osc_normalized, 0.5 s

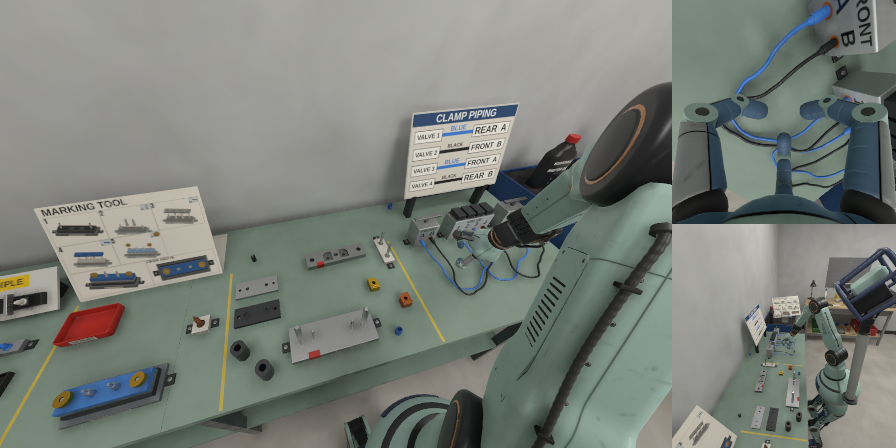R 369 -321 92, 38 -1 -93, 48 -85 20, 40, tips 0 -28 133, 24 14 132, -24 14 133. Base. Head -15 45. Camera 49 189 673, 68 -18 -71, -26 -97 0

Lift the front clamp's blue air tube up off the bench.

[-0.402, -0.116, -0.164, -0.006, 0.375, 0.033, 0.39, 0.000, -0.010, -0.001, 0.012, 0.009, 0.001, 0.000, 0.000, 0.000, 0.000, 0.000, 0.000, 0.000, 0.000]
